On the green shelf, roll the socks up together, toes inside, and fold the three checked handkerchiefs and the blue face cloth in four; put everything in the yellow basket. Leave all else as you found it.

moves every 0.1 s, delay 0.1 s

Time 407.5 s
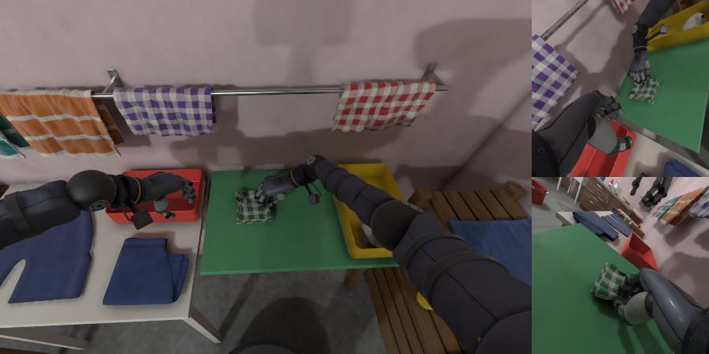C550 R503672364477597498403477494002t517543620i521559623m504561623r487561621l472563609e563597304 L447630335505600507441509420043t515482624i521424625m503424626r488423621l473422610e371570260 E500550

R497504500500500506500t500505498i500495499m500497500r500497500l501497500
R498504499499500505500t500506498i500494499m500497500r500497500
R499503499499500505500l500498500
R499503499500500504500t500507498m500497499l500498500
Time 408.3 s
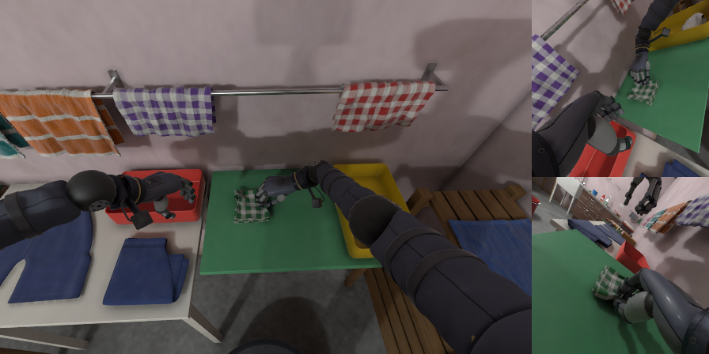C550 R502672364465594498406465494000t516544621i521559625m504559624r487556622l472558609e552595306 L447630335505600507441509420043t515482624i521424625m503424626r488423621l473422610e371570260 E500550

R500501500m501495499r500498500
hold
R500502499i499490497l500499500
Rt500510496m500495498
Rr500499500
Rm500495498l500499500
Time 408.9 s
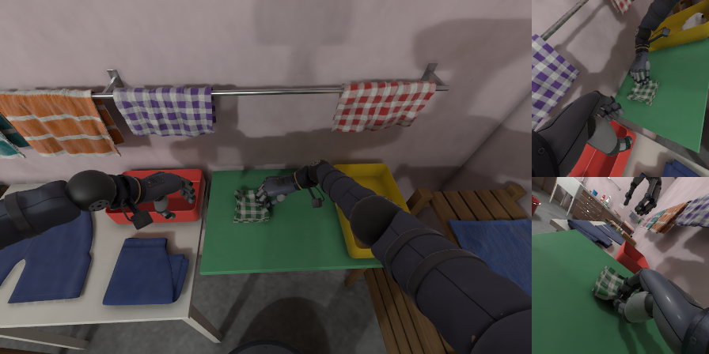C550 R502672364465594498406465494000t516544621i521559625m504558625r487554622l472556609e553595305 L447630335505600507441509420043t515482624i521424625m503424626r488423621l473422610e371570260 E500550

Ri500490497
R500500500e509505498
R500496500m500495498e523510495
R500489499i499490496r500499500e532510494
R500482498t501511495i499490496m500495498e532506494
